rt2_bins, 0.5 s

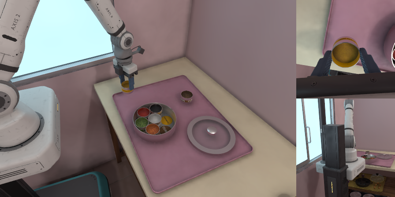R 468 196 100, 0 0 -100, 43 -90 0, 55. Base. Camera 340 -521 680, 22 70 -68, 95 -32 -2

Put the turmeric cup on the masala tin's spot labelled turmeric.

0 179 49 141 128 128 65 139 128 128 128
